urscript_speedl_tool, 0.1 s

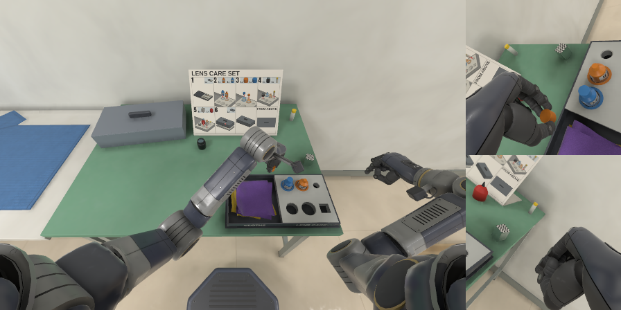R 467 523 338, -15 94 30, -19 -32 93, 0, tips 22 44 81, 17 48 125, 6 43 75, -10 40 66, -22 38 60. L 142 531 367, 0 100 -1, -62 -1 -79, 14, tips 15 -30 124, 22 -60 126, 4 -58 126, -12 -53 122, -28 -55 110. Base. Head 0 52. Camera 1498, 0 78 62, 100 0 0

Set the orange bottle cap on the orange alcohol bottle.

speedl(in_tool([0.000, 0.000, 0.000, 0.00, 0.00, 0.00]), a=5) # right
rq_move(255) # right
set_thumb([0.000, 0.000, 0.000]) # right
set_index([0.000, 0.000, 0.000]) # right
set_middle([0.000, 0.000, 0.000]) # right
set_ring([0.000, 0.000, 0.000]) # right
set_little([0.000, 0.000, 0.000]) # right
speedl(in_tool([0.176, -0.094, 0.002, 0.04, 0.00, 0.20]), a=5) # left
rq_move(255) # left
set_thumb([0.000, 0.000, 0.000]) # left
set_index([0.000, 0.000, 0.000]) # left
set_middle([0.000, 0.000, 0.000]) # left
set_ring([0.000, 0.000, 0.000]) # left
set_little([0.000, 0.000, 0.000]) # left
set_base([0.000, 0.000, 0.00])
set_head([0.00, 0.00])
